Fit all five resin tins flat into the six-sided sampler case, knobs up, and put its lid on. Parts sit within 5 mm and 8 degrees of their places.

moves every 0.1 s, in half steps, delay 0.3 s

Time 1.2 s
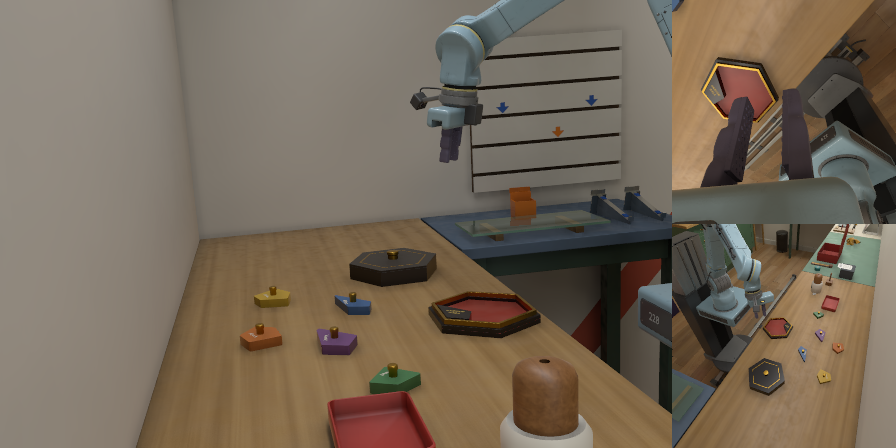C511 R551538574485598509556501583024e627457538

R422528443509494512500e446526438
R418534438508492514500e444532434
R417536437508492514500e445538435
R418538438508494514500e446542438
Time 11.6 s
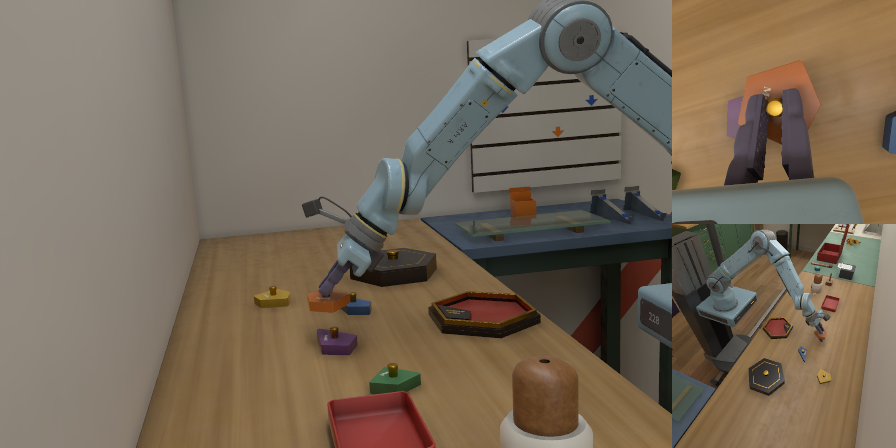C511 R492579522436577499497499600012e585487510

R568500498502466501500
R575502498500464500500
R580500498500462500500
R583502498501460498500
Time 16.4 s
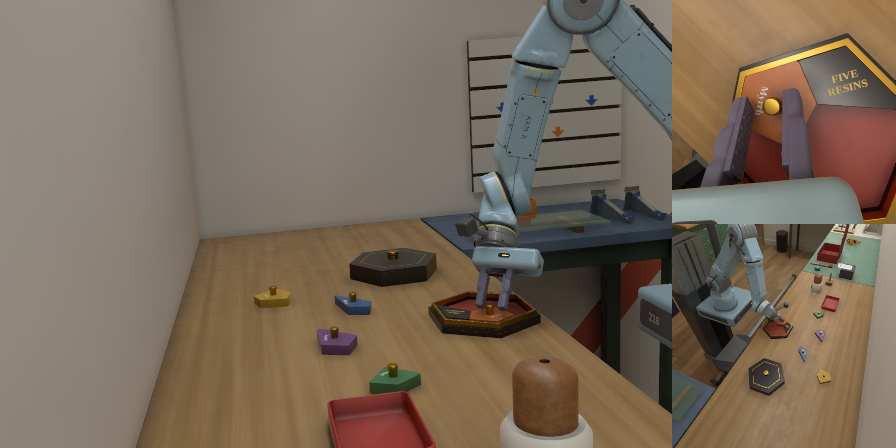C511 R553588519468578446414500550024e598473531

R447484432503534499500
R446494426501534498500
R445498424500536500500
R446500426502536501500
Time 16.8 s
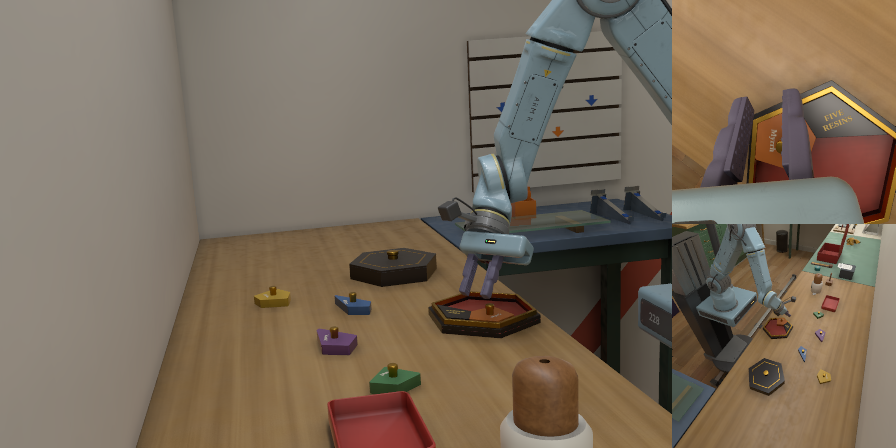C511 R545581509460578453424499565024e602469523

R447500425503536499500
R446502426501534498500
R446504426501534498500
R451508434501532498500
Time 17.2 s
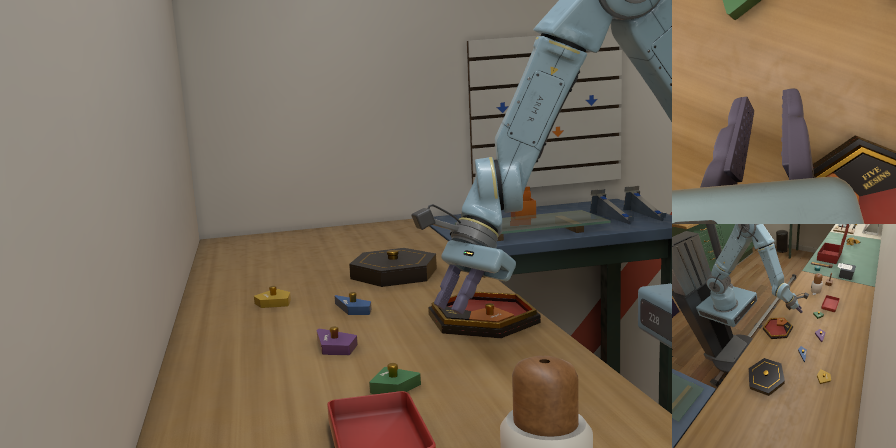C511 R533581493449579466443499582024e603471509

R456508444500528500500
R469510463500518500500
R483512481502508501500
R491508495502504501500
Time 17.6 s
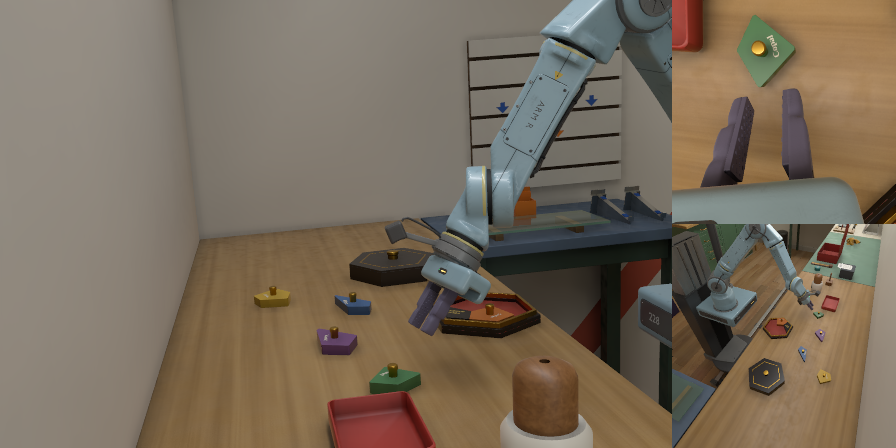C511 R522581478443580480465499594024e602476496

R497504498
hold
hold
R495510497
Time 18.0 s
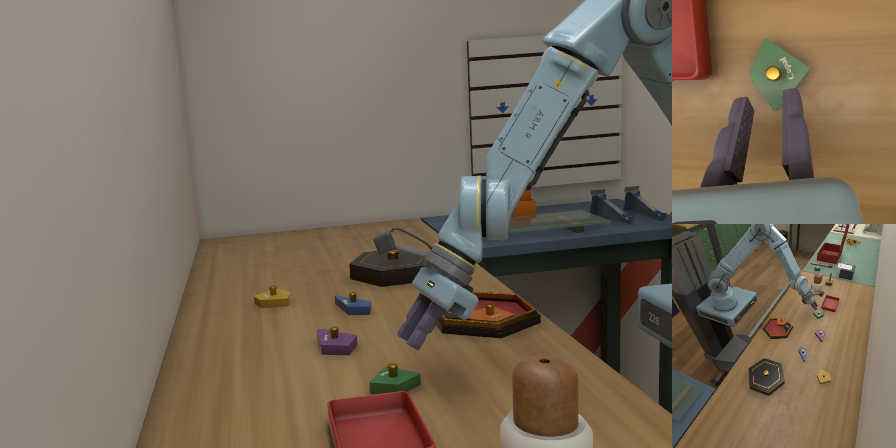C511 R518583474442580484472498596024e600480490

R487520495
R482528492
R479532492
R482528492
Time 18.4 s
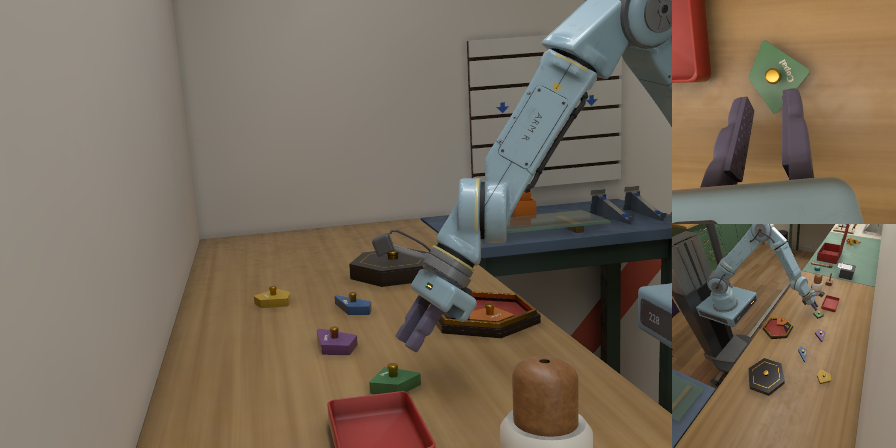C511 R517585474442580484472498596024e600481489

R487522495
R491514495
R495508497
hold
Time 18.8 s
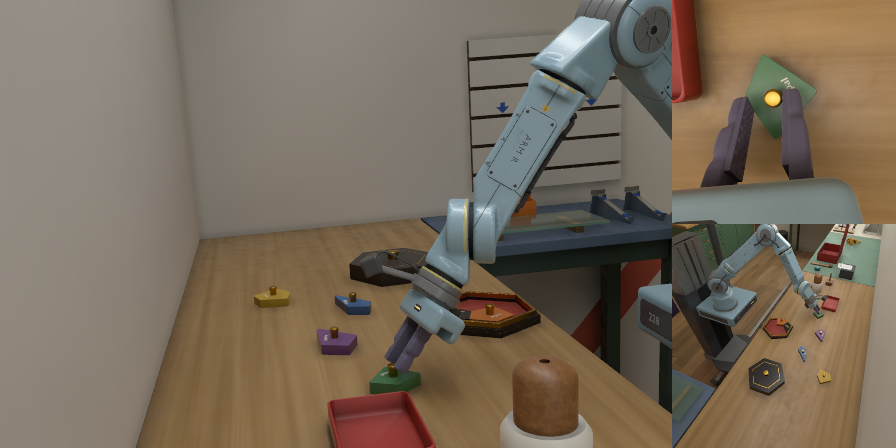C511 R513591472442580484472498596024e595487486

hold
R499500502500500500476
hold
R500500500
hold
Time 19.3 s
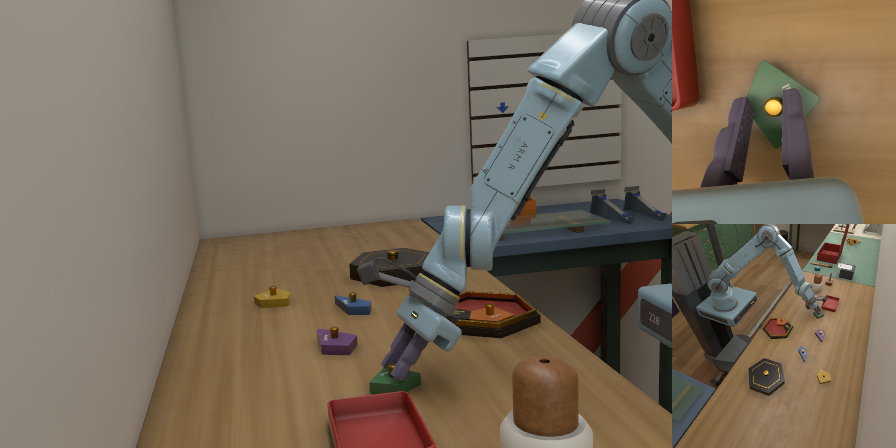C511 R512592472442580484472498596024e594489485

hold
hold
hold
hold
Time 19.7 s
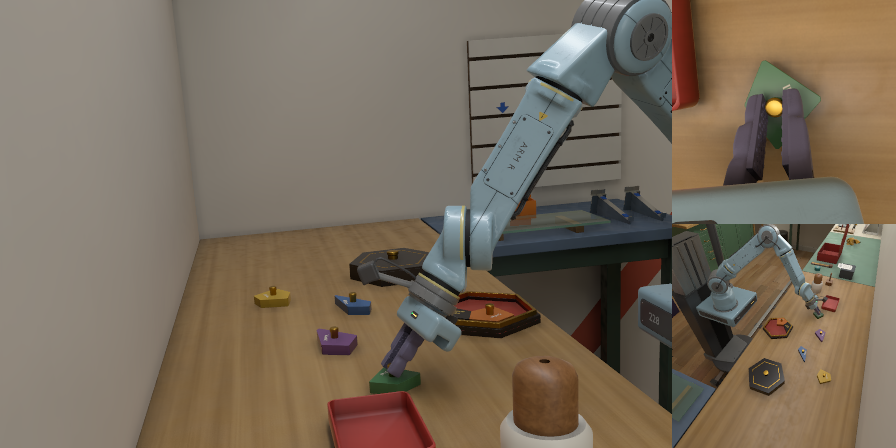C511 R512592472442580484472498596012e594489485

R500484500
R502466504500496500500
R519446518500488500500
R534434536500482500500
R554440555500472500500
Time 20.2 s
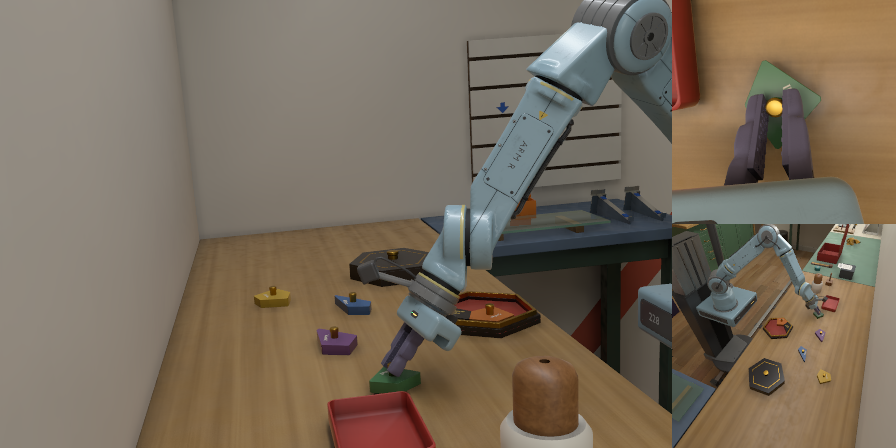C511 R512591472442580484472498596012e594488486

R566460569498466499500e527442609
R573482573498464499500e522456601
R575492574500462500500e521468587
R575498574501460498500e522476576
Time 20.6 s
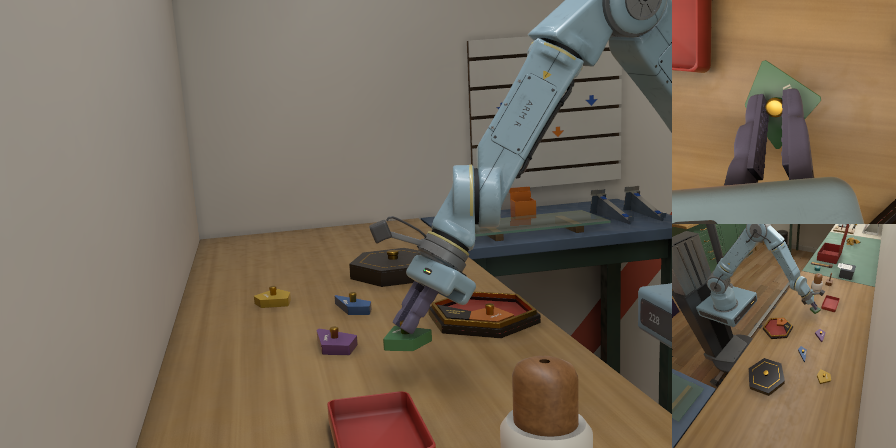C511 R519579479444580477459498591012e599476502

R576500575499460497500
R578502576498462499500
R576504575500462500500
R575506577501462498500
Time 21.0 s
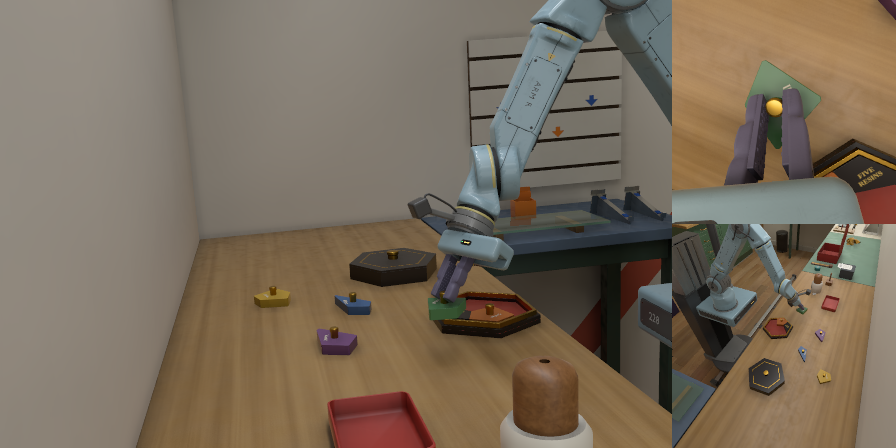C511 R535576495453580462435498576012e604468521

R571510572499464497500
R565514564498468499500
R555520556500472500500
R541528541501480498500
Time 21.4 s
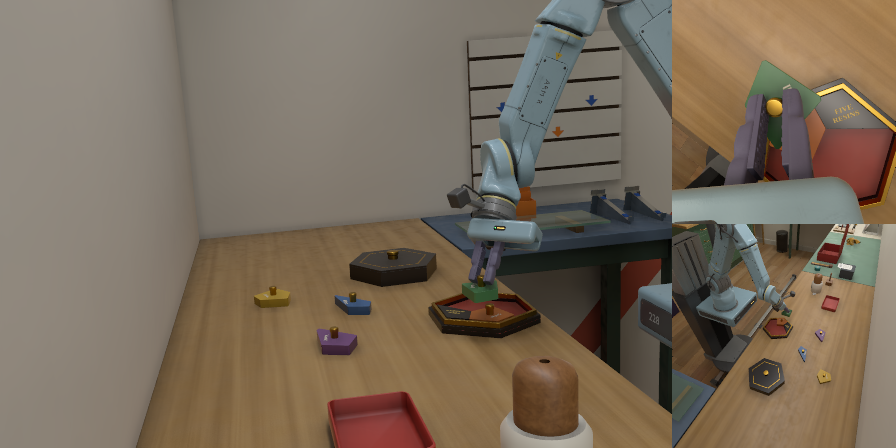C511 R552577511466580450416499555012e609465533

R525532524499488497500
R513528513500492500500
R504518505
R500510500
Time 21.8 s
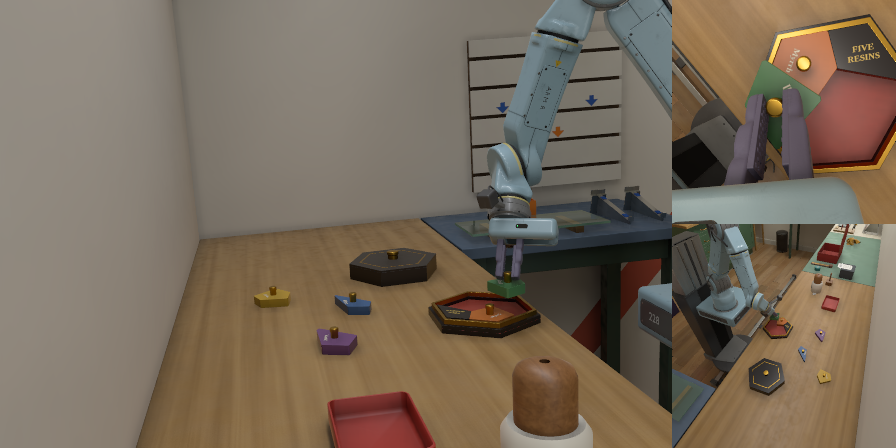C511 R563580523478580444407500537012e609466542

hold
R500500500
hold
hold
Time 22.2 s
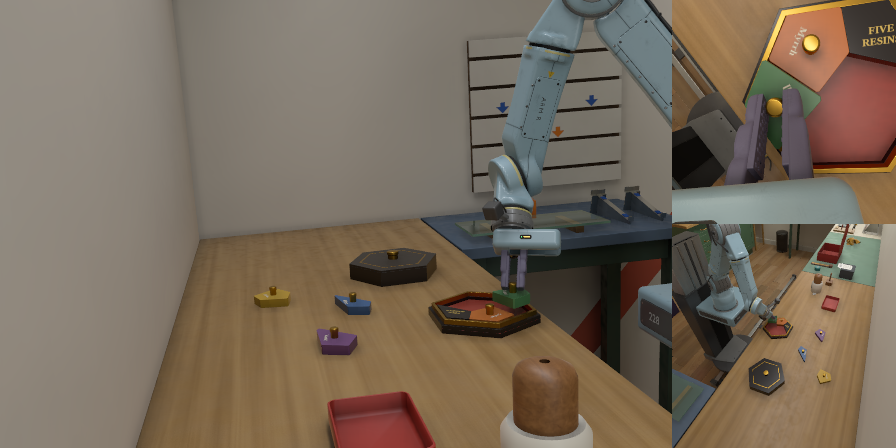C511 R565585525480580443406500533012e605469545

R502504501497500501500
R502508501496500502500
R502508501
R500506500
R500506500
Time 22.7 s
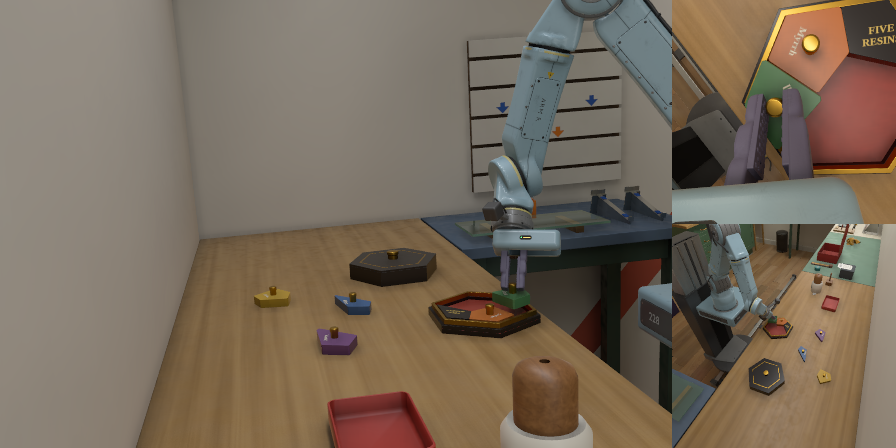C511 R565585525479579443406500533012e605469545

R500508500
R500508500
R500510500
R500510500
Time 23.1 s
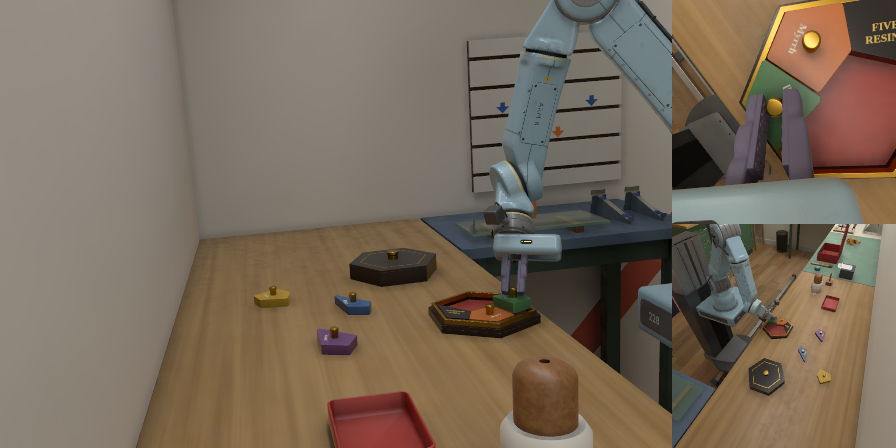C511 R565587525479579442406499533012e603471546

R501510498
R502508497
R504508498
R504506498
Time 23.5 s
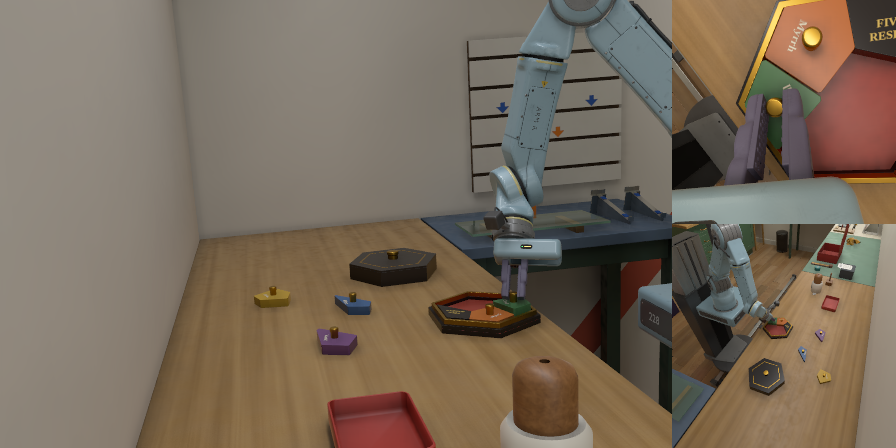C511 R565589525479579442406499533012e602472547

R501504498
hold
hold
R497500501500500500512
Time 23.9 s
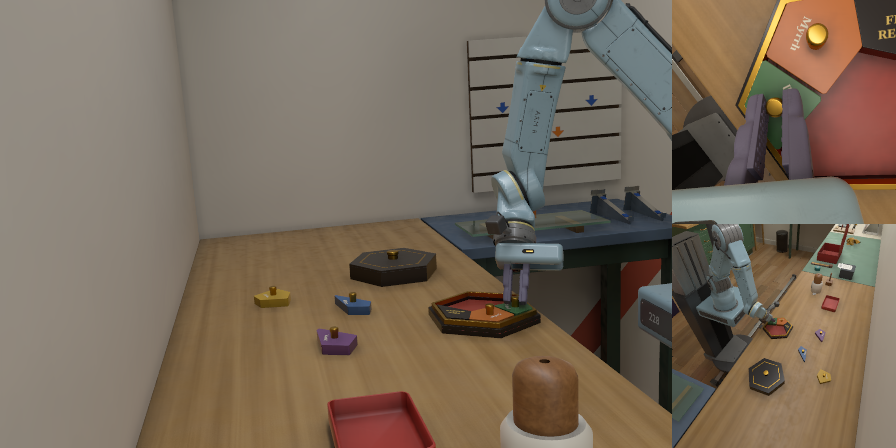C511 R566591524479579442406499533012e601473547

hold
R497498501
hold
hold
